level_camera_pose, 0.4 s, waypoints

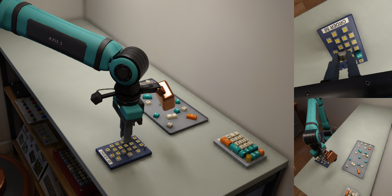R -13 588 773, 1 100 0, -41 0 91, 17. Camera 658, 4 51 86, 100 -8 0
R497647443501600500459500591017

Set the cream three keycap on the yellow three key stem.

R492650439500600500444500583000
